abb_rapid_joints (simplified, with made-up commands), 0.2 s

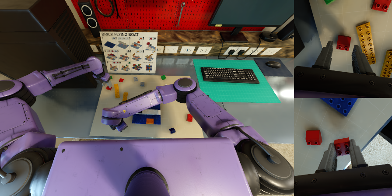R joints 72 -9 78 99 40 102 130, 241 149 59, 0 0 -100, -77 -64 0, 30. L joints 90 50 69 86 -66 -81 -139, 546 291 61, 0 0 -100, -32 -95 0, 43. Torso joints 838. Base. Head -1 63. Camera 113 0 684, 45 -1 -89, -2 -100 0
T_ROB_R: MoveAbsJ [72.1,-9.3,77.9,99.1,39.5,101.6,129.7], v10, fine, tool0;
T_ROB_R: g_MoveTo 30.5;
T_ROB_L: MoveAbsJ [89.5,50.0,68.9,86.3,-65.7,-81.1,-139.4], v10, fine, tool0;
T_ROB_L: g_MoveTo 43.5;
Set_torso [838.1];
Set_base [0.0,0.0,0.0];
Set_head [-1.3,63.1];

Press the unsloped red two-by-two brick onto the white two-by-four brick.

T_ROB_R: MoveAbsJ [79.4,-1.1,78.1,102.6,47.2,97.5,103.0], v300, fine, tool0;
T_ROB_R: g_MoveTo 0.3;
Set_head [-1.2,63.0];
